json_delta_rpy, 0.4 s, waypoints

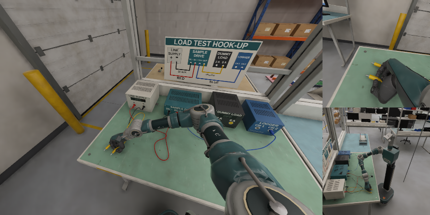R 511 80 -5, -27 39 -88, 81 58 1, 0, tips 19 35 105, 19 57 106, 7 44 72, -10 40 64, -22 40 57. Base. Head -25 42. Camera 129 -38 606, 67 -31 -67, -42 -91 0

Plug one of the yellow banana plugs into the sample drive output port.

{"arm": {"position": {"x": -1.4, "y": -0.5, "z": 16.1}, "rotation": {"roll": -0.2, "pitch": 0.2, "yaw": 0.1}, "thumb": {"thumb_x": 0.0, "thumb_y": 12.2, "thumb_z": -5.4}, "index": {"index_x": 2.2, "index_y": -12.0, "index_z": -5.2}, "middle": {"middle_x": 0.0, "middle_y": 0.0, "middle_z": -4.8}, "ring": {"ring_x": 0.0, "ring_y": 0.0, "ring_z": -4.4}, "little": {"little_x": 0.6, "little_y": 0.2, "little_z": -3.0}}, "head": {"pan": 0.1, "tilt": 0.0}}
